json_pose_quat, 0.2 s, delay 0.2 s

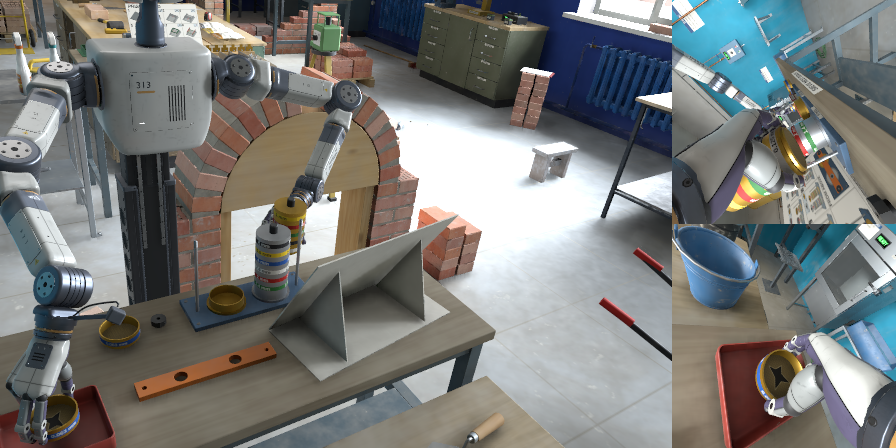R 767 -391 59, 0 0 -100, 77 -64 0, 75, tips 15 2 124, 24 92 125, 6 93 125, -10 42 56, -22 41 51. L 454 211 92, 94 -26 -21, 26 97 0, 75, tips 16 -3 124, 22 -93 125, 5 -93 126, -11 -92 122, -27 -91 108. Base. Camera 1554 -395 856, -72 50 -49, 52 85 10
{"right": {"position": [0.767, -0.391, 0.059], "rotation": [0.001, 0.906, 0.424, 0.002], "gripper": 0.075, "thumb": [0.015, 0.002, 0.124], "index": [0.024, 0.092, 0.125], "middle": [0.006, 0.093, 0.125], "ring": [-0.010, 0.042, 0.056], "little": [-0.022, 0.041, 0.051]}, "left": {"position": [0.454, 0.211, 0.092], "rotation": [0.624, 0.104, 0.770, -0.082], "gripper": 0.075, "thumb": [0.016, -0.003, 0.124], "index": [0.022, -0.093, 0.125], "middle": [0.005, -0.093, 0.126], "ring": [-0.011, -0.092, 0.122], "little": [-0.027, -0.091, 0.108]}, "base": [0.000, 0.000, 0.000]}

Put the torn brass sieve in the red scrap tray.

{"right": {"position": [0.765, -0.391, 0.029], "rotation": [0.001, 0.906, 0.423, 0.002], "gripper": 0.060, "thumb": [0.016, 0.022, 0.124], "index": [0.022, 0.081, 0.126], "middle": [0.006, 0.084, 0.125], "ring": [-0.010, 0.043, 0.056], "little": [-0.021, 0.041, 0.051]}, "left": {"position": [0.453, 0.211, 0.093], "gripper": 0.060, "thumb": [0.012, -0.039, 0.119], "index": [0.021, -0.073, 0.125], "middle": [0.005, -0.084, 0.125], "ring": [-0.011, -0.088, 0.122]}}
